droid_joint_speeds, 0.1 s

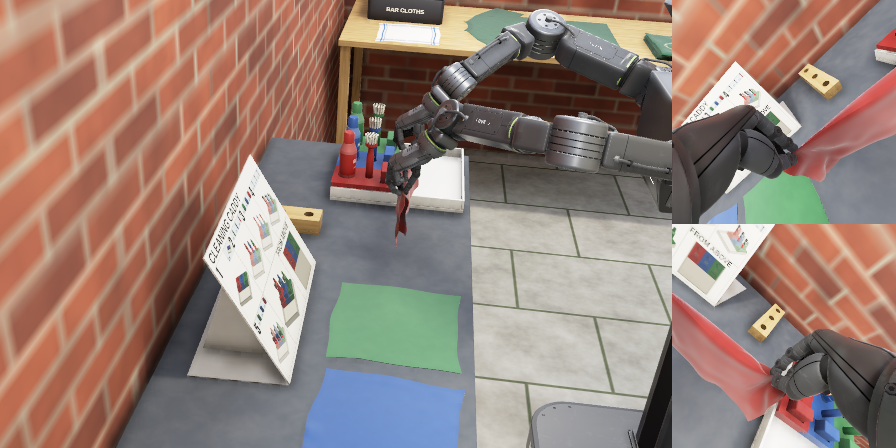R joints 109 25 -117 83 75 -55 66, 649 -104 208, 0 0 -100, 100 0 0, 0, tips 14 33 103, 21 42 105, 2 41 102, -9 36 47, -18 35 43. L joints 107 25 -113 81 74 -57 65, 652 97 208, 0 0 -100, -100 1 0, 0, tips 13 -31 103, 21 -40 105, 2 -43 104, -8 -36 47, -18 -35 43. Torso joints 761. Base. Camera 641 1632 996, 8 -86 -50, -99 -12 4

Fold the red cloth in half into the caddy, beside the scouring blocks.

[0.00, 0.00, 0.00, 0.00, 0.00, 0.00, 0.00, 1.00, 0.000, 0.000, 0.000, 0.000, 0.000, 0.000, 0.000, 0.000, 0.000, 0.000, 0.000, 0.000, 0.000, 0.000, 0.000, 0.00, 0.00, 0.00, 0.00, 0.00, 0.00, 0.00, 1.00, 0.000, 0.000, 0.000, 0.000, 0.000, 0.000, 0.000, 0.000, 0.000, 0.000, 0.000, 0.000, 0.000, 0.000, 0.000, 0.000, 0.000, 0.000, 0.00]
